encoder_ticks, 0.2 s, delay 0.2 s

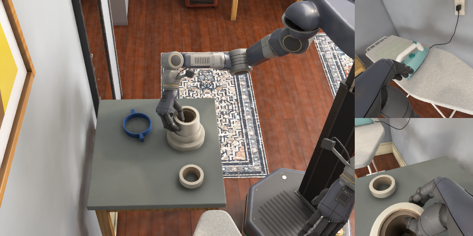R joints 65 43 -49 78 75 -85 -14, 502 -306 105, -16 53 -83, 96 26 -2, 12, tips 15 32 124, 23 58 125, 6 60 125, -10 42 56, -22 42 51. L joints 63 74 -54 116 52 -96 66, 497 277 313, 25 -23 -94, -87 -47 -11, 96, tips 15 12 123, 21 -106 124, 4 -106 125, -13 -107 122, -28 -104 102. Torso joints 617. Base. Camera 1091 533 1358, -37 -53 -76, -82 57 0
2787,2541,1495,2930,2907,1078,1890,12,15,32,124,23,58,125,6,60,125,-10,42,56,-22,42,51,2766,2884,1433,3372,2643,956,2800,96,15,12,123,21,-106,124,4,-106,125,-13,-107,122,-28,-104,102,617,0,0,2048

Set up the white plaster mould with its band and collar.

2786,2541,1498,2923,2913,1076,1887,11,15,31,124,23,58,125,6,60,125,-10,43,56,-21,41,52,2766,2885,1433,3372,2643,956,2800,96,15,12,123,21,-106,124,4,-106,125,-13,-107,122,-28,-104,102,617,0,0,2048
